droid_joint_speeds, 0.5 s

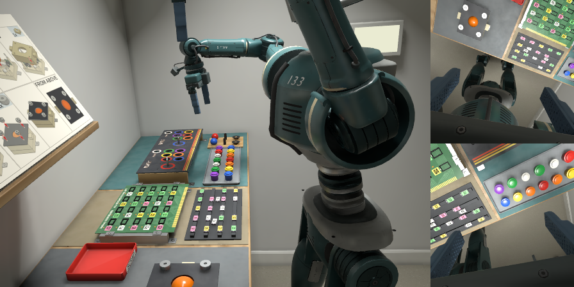R joints 25 100 -16 109 -76 103 -144, 312 -471 1161, -13 0 -99, -34 -94 4, 110. L joints 157 4 -117 68 -23 103 -125, 353 0 1438, 0 0 -100, 0 -100 0, 110. Torso joints 506. Base. Camera 339 830 1482, -5 -94 -34, -100 7 -7

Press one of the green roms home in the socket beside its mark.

[0.33, -0.69, -0.89, 0.31, -0.78, -0.30, 0.47, 0.00, 0.00, 0.00, 0.00, 0.01, 0.00, -0.01, 0.00, 0.00, 0.003, 0.000, 0.000, 0.000]
